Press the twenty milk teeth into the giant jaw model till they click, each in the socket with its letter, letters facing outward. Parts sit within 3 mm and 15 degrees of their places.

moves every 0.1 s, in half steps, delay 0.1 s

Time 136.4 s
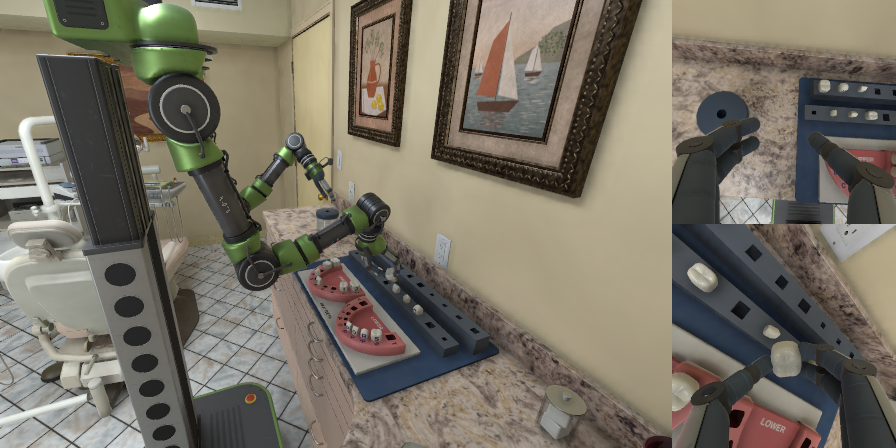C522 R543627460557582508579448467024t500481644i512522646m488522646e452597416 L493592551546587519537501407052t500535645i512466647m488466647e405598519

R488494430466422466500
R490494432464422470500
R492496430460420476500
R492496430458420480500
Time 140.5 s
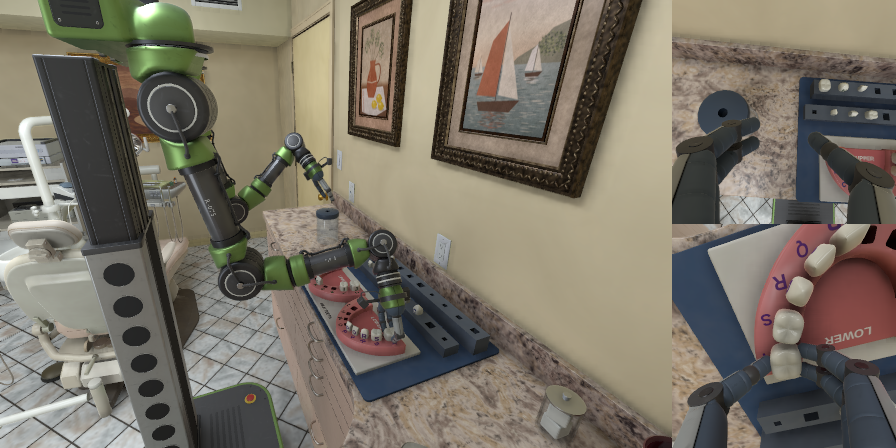C522 R539644411509599505477498597024t500481643i512522645m488521645e447599408 L493592551547586519537501407052t500535645i512466647m488466647e405598519

R498500500t500499500i500501500m500501500 L532516488536524498500
R498496498t500498500i500503500m500503500 L540526484550534496500
R498482498t500498500i500503500m500503500 L544532482562546498500
R494468496 L544534482566552500500
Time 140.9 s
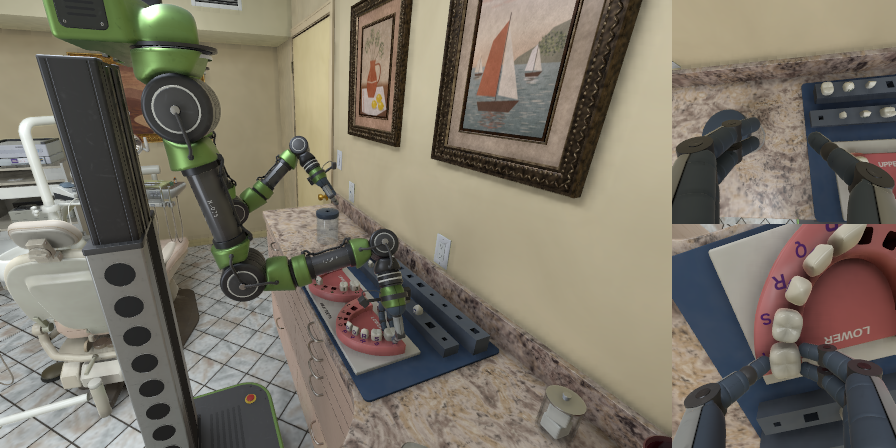C522 R539643411508600504477497597029t500478643i512524645m488524645e447599408 L499596550551581530524520405052t500535645i512466647m488466647e405598517

R482450486500502500500 L546536484568558502500
R466444472500504500500t500498501i500501501m500501501 L546538486566562506500
R442446448500510502500t500496502i500502501m500502501 L546538486562566508500
R420452426498514504500t500495502i500502501m500503501 L544536486560566512500
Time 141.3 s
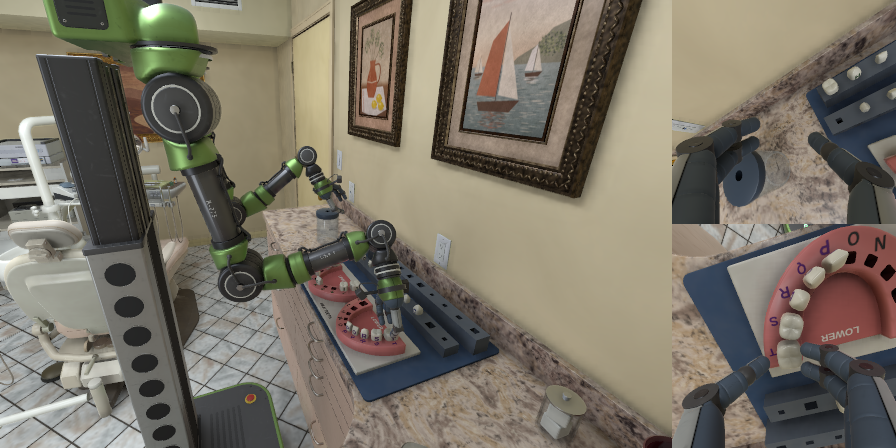C522 R534635407508600504479497598034t500475644i512526646m488526646e444599407 L508602548563566540488559420052t500535645i512466647m488466647e405598513

R406460412498516504500i500502501m500502501 L544536488556568516500
R398468408498516506500t500497501m500502501 L544536488554570518500
R394476406498518506500 L544534490550572520500
R394480406498518506500 L544534490548572524500
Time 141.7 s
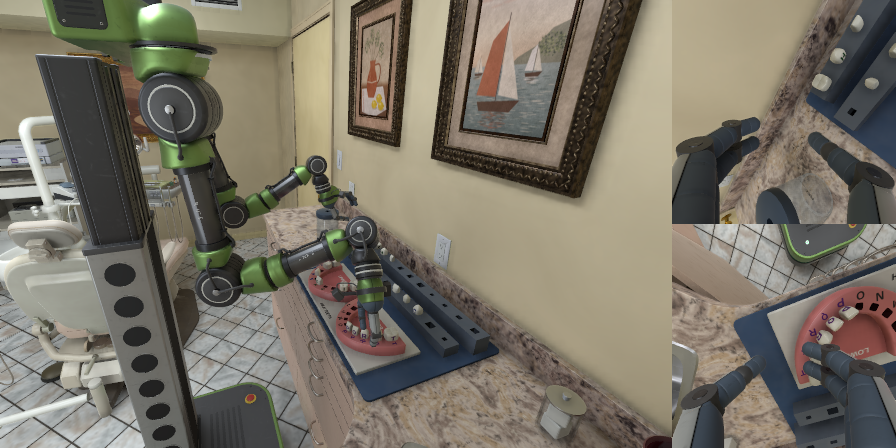C522 R521629393506600503487498599040t500471645i512528646m488528646e435600405 L515608546571561535459576450052t500535645i512466647m488466647e408598513

R394484406498518504500 L542534490546572526500
R396488406496518504500 L542532490544574528500
R394490404496518506500 L542532490542574532500
R394492404496518506500 L542530492540574534500
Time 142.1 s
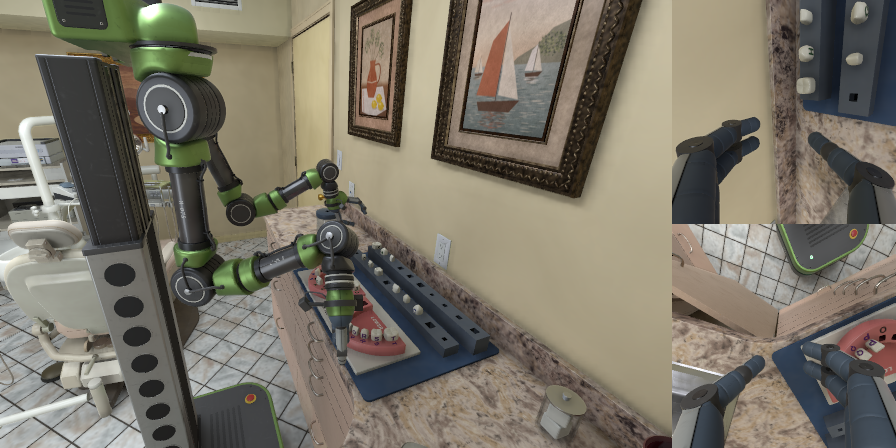C522 R503627377504600502498498600041t500471646i512528646m488528647e422600405 L523613544573565520435576493052t500535645i512466647m488466647e414596514

R396494408498516506500 L542530492538574536500
R404498414498516504500 L542530492534572538500
R424502430498512504500 L542528492534572542500
R446504450498510502500 L542528490532572544500
